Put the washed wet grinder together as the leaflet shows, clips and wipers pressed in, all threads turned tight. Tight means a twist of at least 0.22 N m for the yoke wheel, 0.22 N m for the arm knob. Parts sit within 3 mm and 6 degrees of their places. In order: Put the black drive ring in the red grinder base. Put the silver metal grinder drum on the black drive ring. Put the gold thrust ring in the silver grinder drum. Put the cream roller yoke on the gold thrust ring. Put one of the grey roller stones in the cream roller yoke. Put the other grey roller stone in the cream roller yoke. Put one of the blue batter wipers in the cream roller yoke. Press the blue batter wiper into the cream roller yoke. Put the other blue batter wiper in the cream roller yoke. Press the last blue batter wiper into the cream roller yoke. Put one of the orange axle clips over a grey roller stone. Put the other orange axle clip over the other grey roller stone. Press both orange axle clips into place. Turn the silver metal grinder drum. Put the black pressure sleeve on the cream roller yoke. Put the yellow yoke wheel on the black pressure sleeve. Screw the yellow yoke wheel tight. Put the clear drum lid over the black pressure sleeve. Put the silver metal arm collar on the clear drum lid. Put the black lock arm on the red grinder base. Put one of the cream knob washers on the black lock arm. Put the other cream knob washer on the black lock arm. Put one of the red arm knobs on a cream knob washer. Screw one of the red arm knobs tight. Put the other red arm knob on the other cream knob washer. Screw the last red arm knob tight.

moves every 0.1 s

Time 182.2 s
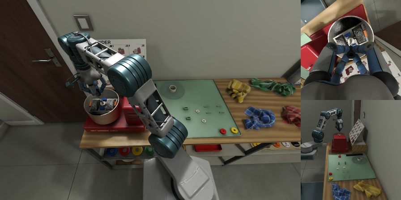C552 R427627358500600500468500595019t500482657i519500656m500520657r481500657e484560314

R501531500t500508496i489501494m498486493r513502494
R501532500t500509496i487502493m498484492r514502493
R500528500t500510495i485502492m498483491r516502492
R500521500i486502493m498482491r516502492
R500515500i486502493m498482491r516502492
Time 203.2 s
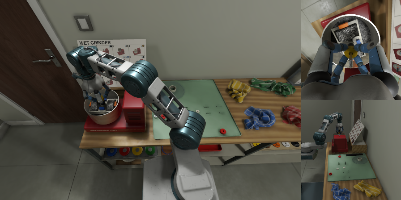C552 R426640359500600500594500535033t500474657i526500656m500526656r474500656e489572323

R500501500500547500500i485498493m499484493r515498493
R500501500500524500500i485498493m499484493r515498493
Ri485498493m499484493r515498493
Rt500507497i485498493m499484493r515498493
Ri485498493m499484493r515498493
Rt500505498i489498495m499488495r512498495
R500501500500501500500t500502500i496499499m500496499r504499499
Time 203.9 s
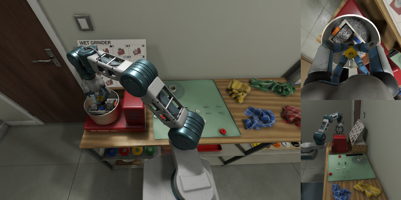C552 R427640359500600500600500503034t500474657i526500656m500526656r474500656e489571323

R500501500500502500500t500499500i501500500m500501500r499500500
R500501500500502500500t500497500i503500500m500503500r497500500
R500501500500498500500t500495500i505500500m500505500r495500500
R500501500500477500500t500492500i507500500m500508500r492500500e500505502
R500500500500453500500t500494500m500505500r494500500
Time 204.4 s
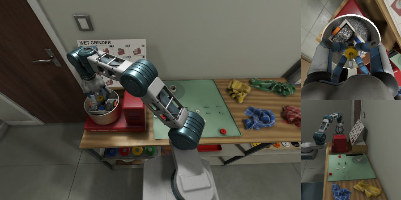C552 R427640359500600500599500512045t500468657i532500657m500532657r468500657e489571323

R501500500500441500500m500503501
R500499500500439500500i502500501r499500501
R500499500500439500500
R500500500500439500500
R500500500500440500500
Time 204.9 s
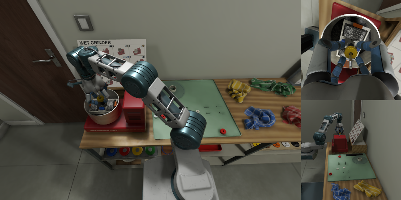C552 R427640359500600500535500594052t500464657i536500658m500535658r464500658e490573323

R500500500500440500500
R500500500500439500500e501505501
R500500500500439500500
R501500501500439500500
R500500500500439500500
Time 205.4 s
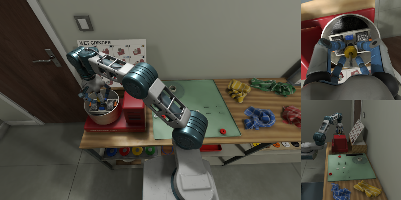C552 R427640359500600500433500574052t500464657i536500658m500535658r465500658e490575324

R500500500500440500500
R500500500500440500500
R500500500500439500500
R500500500500439500500
R500500500500439500500
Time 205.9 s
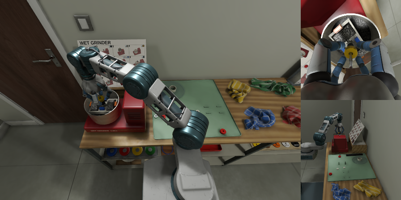C552 R427640359500600500404500474052t500464657i536500658m500535658r465500658e490575324

R500500500501439500500
R500500499501439500500
R500500499500440500500
R500499500500440500500
R500500501500439500500
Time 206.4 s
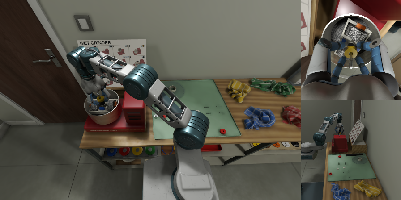C552 R427640358500600500479500402052t500464657i536500658m500535658r465500658e490576324

R501500500500439500500
R501500500500442500500
R500500500500457500500
R499500499500473500500
R500500500500481500500
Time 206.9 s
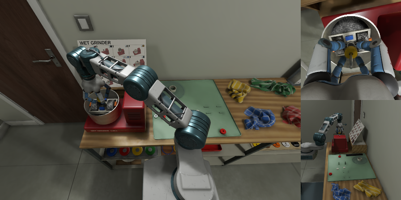C552 R427640359500600500561499421052t500464657i536500658m500535658r465500658e490578325

R501500500500482500500
R501499500500483500500
R499499500500483500500
R499500500500485501500t500506501i492500500m500492500r508500500
Rt500511501i489500500m500489500r511500500e502522504
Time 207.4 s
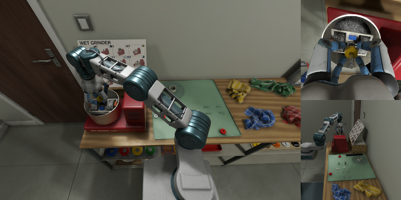C552 R426640358500600500582500443049t500466657i534500658m500534658r466500658e490579325

R502500500500499500500t500510500i494500500m500494500r506500500e502521504
R501499500500502500500i495500500r505500500
R501500500500503500500t500502498i494500497m500493497r506500497e500510502
R500500500500503500500t500506496i488500494m500487494r512500494e499500501
R500500500500508500500t500507496i487500494m500486494r513500494e500500503
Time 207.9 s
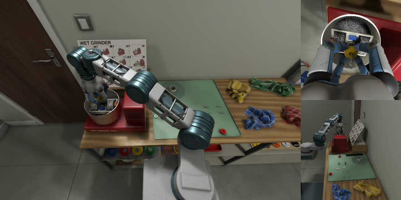C552 R427640359500600500582500442035t500473657i527500657m500527657r473500657e490584326

R500499500500527500500t500508496i487500494m500486494r513500494
R500499500500546500500t500509496i485500493m500484493r515500493
R500499500500556500500i484500493m500483493r516500493e499471491
R500499500500559500500
R500499500501560500500
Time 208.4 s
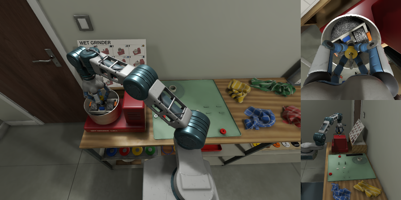C552 R427640359500600500518500402034t500474656i527500657m500527657r474500657e490576324

R500499500501560500500
R500499500500560500500
R500499500500560500500
R500499500500560500500
R500499500500560500500
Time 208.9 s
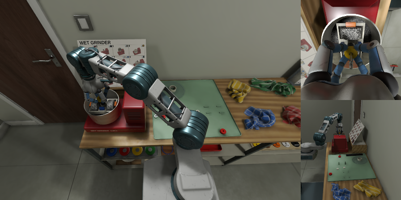C552 R427640359500600500421500438034t500474656i527500657m500527657r474500657e490575324

R500499500500560500500
R500499500500560500500
R500499500500560500500e501500500
R500499500500559500500
R500499500500559500500
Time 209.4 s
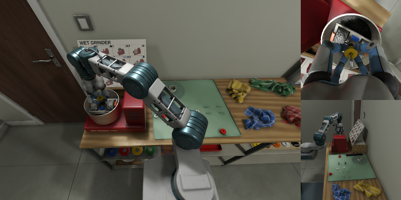C552 R427640359500600500408500540034t500474656i527500657m500527657r474500657e490574323

R500499500500560500500
R500499500500560500500
R500499500500560500500
R500499500500560500500e500500500
R500499500500560500500
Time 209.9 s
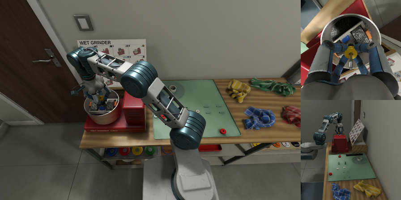C552 R427640359500600500492500600034t500474656i527500657m500527657r474500657e489572323

R500499500500560500500
R500499500500560500500
R500499500500560501500
R500499500500560501500e501498501
R500499500500560500500
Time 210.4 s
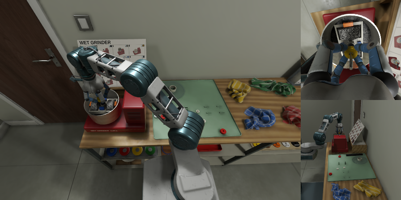C552 R427640358500600500585500553034t500474656i527500657m500527657r474500657e489571323

R500499500500555500500
R500499500500535500500
R500499500500514500500
hold
hold
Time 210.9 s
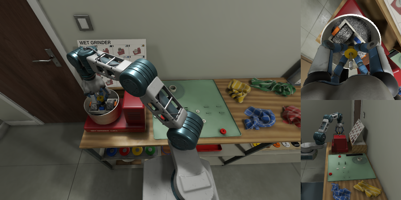C552 R427640358500600500600500503034t500474656i527500657m500527657r474500657e489570322

hold
hold
R500498500
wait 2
R500498500500501500500t500504499i492500497m500491497r508500497
R500498500500502500500t500499500i501500500m500499500r501500500
R501498500500503500500t500498500i502500500m500502500r498500500
R501498500500499501500t500496500i504500500m500504500r496500500
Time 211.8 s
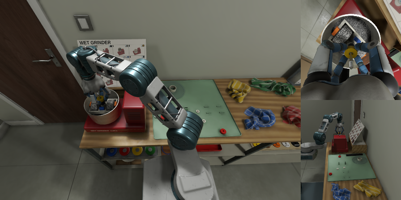C552 R427640358500600500600500501038t500472657i529500657m500529658r472500658e489570322

R500499501500478500500t500493500i506500500m500507499r493500499
R500500500500454500500i506500500r493500500
R500501499500442500500m500504500e502506502
R501500500500439500500
R501500501500439500500
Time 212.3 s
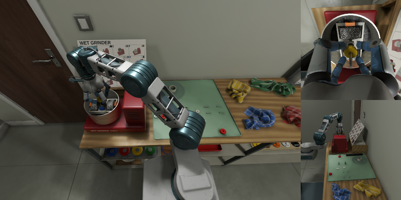C552 R427640359500600500564500577051t500465657i535500657m500535657r465500657e489572323

R499500500500439500500t500499501
R500500499500439500500
R501500500500439500500
R501500500500439500500
R500500500500440500500e500505502
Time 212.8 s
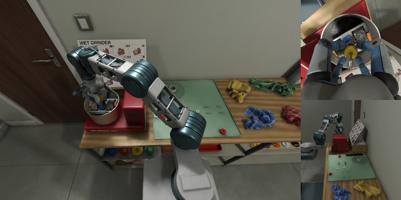C552 R427640359500600500460500592052t500464658i535500657m500535658r465500657e490572323

R500500500500440500500
R500500500500439500500
R500500500500439500500
R500499500500439500500
R500499500500439500500
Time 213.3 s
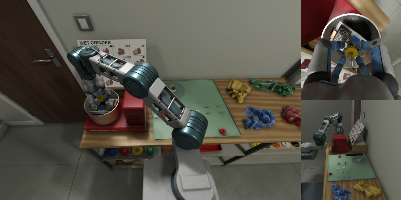C552 R427640359500600500400500506052t500464658i535500657m500535658r465500657e490574324

R500500500500439500500
R500501499501440500500
R500500500501440500500
R500499500500439500500
R500500500500439499500
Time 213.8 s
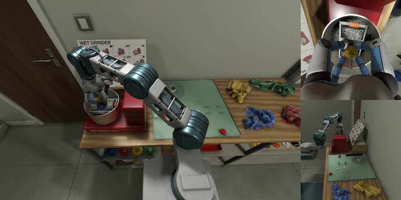C552 R427640359500600500449500414052t500464658i535500657m500535658r464500657e490575324

R500500500500439500500
R500500499500439500500
R501500500500440500500
R500500500500443500500
R500499500500457501500
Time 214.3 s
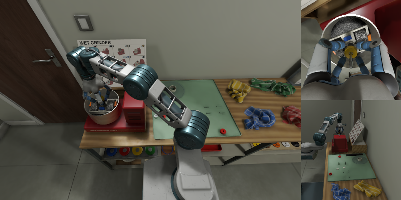C552 R427640359500600500550499413052t500464658i535500657m500535658r464500657e490577324

R500500500500472500500
R500500500501481500500
R500500500500482500500
R500500500500483500500
R500500501500483500500e500505501
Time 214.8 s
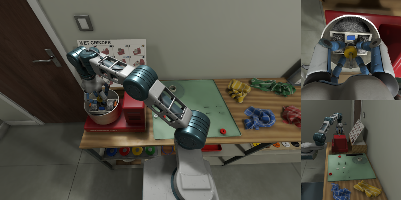C552 R427640359500600500577500436052t500464658i535500657m500535658r464500657e490578324

R500500499500485500500t500508500i493500500m500493500r507500500
R501500499500492500500t500502499i498500499m500497499r502500499
R501500500500499500500t500506498i492500498m500491497r508500498
R500500500500502500500t500505500i496500500m500495500r504500500
R500500500500503500500t500503501i498500501m500497501r503500501
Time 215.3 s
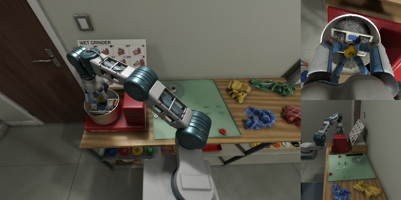C552 R427640359500600500582500443038t500472657i529500657m500528657r471500657e490579325

R500499500500503500500t500498501i503500501m500503501r502500501
R500500500500508500500t500502499i497500499m500497499r503500499
R500500500500528500500t500507497i490500496m500490496r509500496e500495499
R500500501500548500500t500508497i489500496m500488496r510500496
R500500500500558500500t500508497i489500496m500489495r511500495
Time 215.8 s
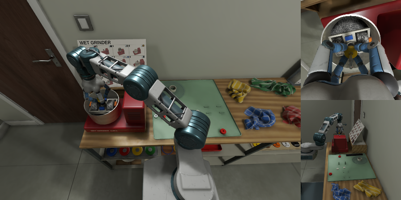C552 R427640359500600500546500411035t500473657i527500656m500527657r473500656e490577324

R500499500501560500500t500508497i488500495m500487495r512500495
R500499500501560500500t500509496i486500494m500486494r514500494
R500499500500560500500
R500499500500560500500r513500494
R500499500500560500500
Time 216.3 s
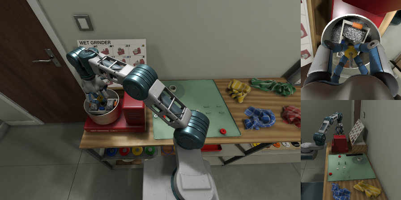C552 R427640358500600500443500418034t500473656i527500656m500526656r474500656e490576324

R500499500500560500500
R501499500500560500500
R500499500500560500500
R500499500500560500500
R500499500500559500500
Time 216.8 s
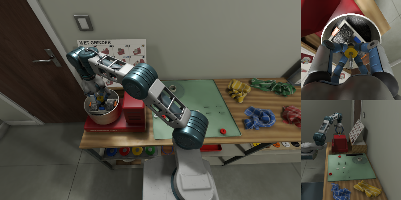C552 R427640359500600500401500511034t500473656i527500656m500526656r474500656e490575323

R500499500500559500500
R500499500500560500500
R500499500500560500500e501499500
R500499500500560500500
R500499500500560500500
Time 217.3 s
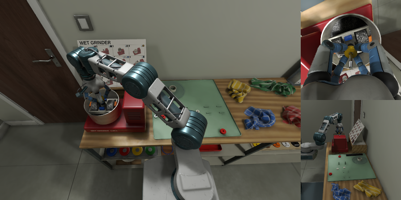C552 R427640359500600500463500593034t500473656i527500656m500526656r474500656e489574323

R500499500500560500500e502497499
R500499500501560500500
R500499500500560500500
R500499500500560500500
R500499500500559500500e501499500
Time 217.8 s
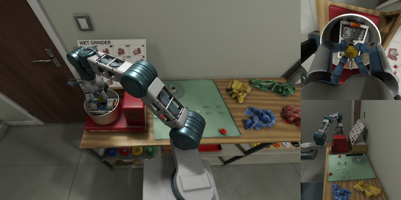C552 R427640358500600500565500576034t500473656i527500656m500526656r474500656e489572323

R500499500500560500500
R500499500500560501500
R500499500501554500500
R500499500500533500500
R500499500500513500500
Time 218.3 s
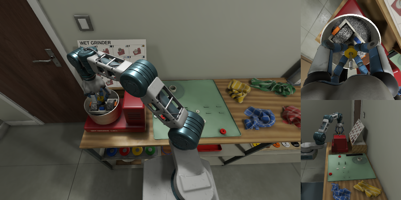C552 R427641359500600500600500503034t500473656i527500656m500526656r474500656e489571323

hold
hold
Rt500508497i487500495m499486494r512500495
R500499500500501500500t500504499i494500498m500493498r506500498
R500499500500502500500t500499500i501500500m500501500r499500500
R500499500500502500500t500498500i502500500m500502500r498500500
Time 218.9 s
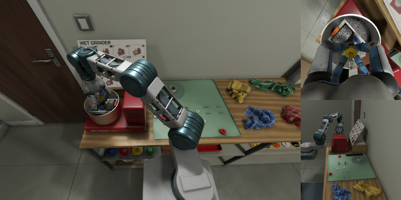C552 R427641359500600500600500501036t500473657i528500656m500527657r473500657e489571322

R500499500500498500500t500496500i504500500m500504500r496500500
R500500500500478500500t500494500i506500500m500506500r494500500e501504501
R500500500500455500500m500506500
R501500500500442500500t500497501i504500501r496500501
R500500500500439500500t500498501
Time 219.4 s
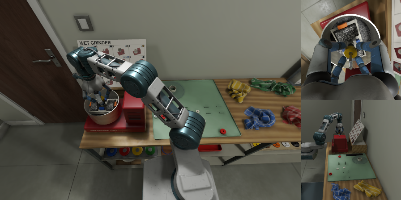C552 R427640359500600500586500551049t500466657i534500657m500534657r466500657e489572323

R500500500500439500500e501504501
R500500500500439500500r499500500
R501500500500440500500
R500500500500440500500
R500500500500439499500e499506501
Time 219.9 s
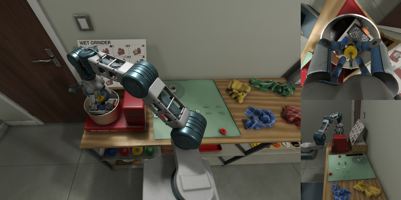C552 R427640359500600500493500600051t500465658i535500657m500535657r465500657e490573323

R500500500500439499500
R501500500500440500500
R500500500500440500500
R500500500500440500500e501505501
R500500500500439500500
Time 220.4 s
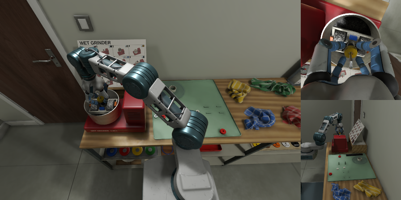C552 R427640359500600500408500540051t500465658i535500657m500535657r465500657e490575323

R501500500500439499500
R500499500500440499500
R499500499500440500500
R500500500500440500500
R501500500500440500500e501504500
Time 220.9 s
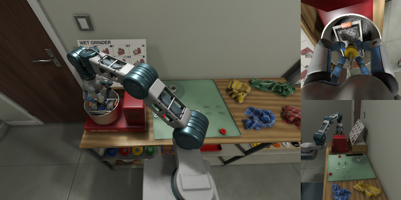C552 R427640359500600500423500437051t500465658i535500657m500535657r465500657e490575324

R500500499500439500500
R500500500500439500500
R500500501500440500500
R500500500500440500500
R500500500500439500500
